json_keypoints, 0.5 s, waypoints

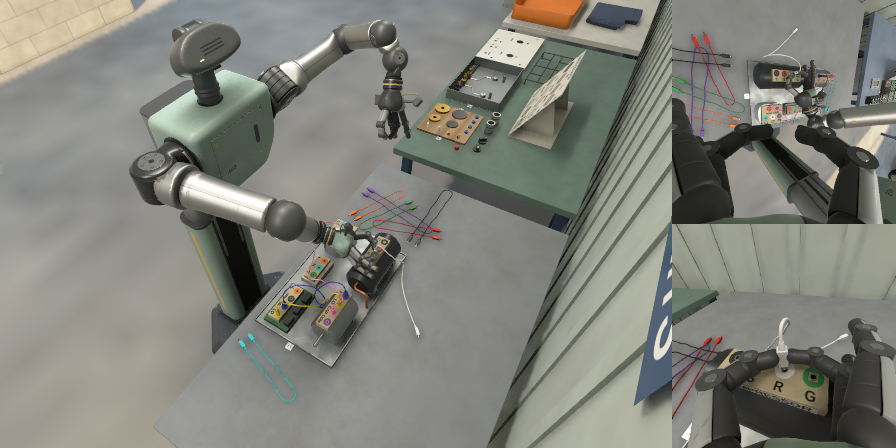R 520 114 146, 91 33 -26, 34 -94 0, 6, tips 0 -14 128, 23 78 145, 0 10 130, -23 78 145. L 424 331 414, 23 -52 -82, -7 -85 52, 22, tips 0 21 129, 23 -103 129, 0 -19 130, -23 -100 132. Base. Camera 905 -640 1247, -38 54 -75, 84 55 -4
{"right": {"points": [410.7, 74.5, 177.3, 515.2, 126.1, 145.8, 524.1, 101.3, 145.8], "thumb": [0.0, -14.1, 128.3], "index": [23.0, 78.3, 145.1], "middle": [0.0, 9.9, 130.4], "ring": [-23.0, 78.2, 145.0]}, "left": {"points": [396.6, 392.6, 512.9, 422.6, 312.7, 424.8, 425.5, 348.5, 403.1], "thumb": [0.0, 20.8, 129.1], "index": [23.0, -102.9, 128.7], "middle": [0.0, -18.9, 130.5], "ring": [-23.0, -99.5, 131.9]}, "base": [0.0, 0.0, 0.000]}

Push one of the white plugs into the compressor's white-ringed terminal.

{"right": {"points": [409.8, 74.3, 165.3, 515.2, 122.9, 133.5, 522.0, 104.1, 133.5], "thumb": [0.0, 6.1, 114.3], "index": [23.0, 77.8, 144.6], "middle": [0.0, -19.9, 103.8], "ring": [-23.0, 77.9, 144.5]}, "left": {"points": [396.8, 392.0, 513.0, 422.8, 311.9, 424.9, 425.7, 348.2, 403.0], "thumb": [0.0, 20.9, 129.1], "index": [23.0, -102.4, 129.0], "middle": [0.0, -18.5, 130.6], "ring": [-23.0, -103.2, 128.3]}, "base": [0.0, 0.1, 0.000]}
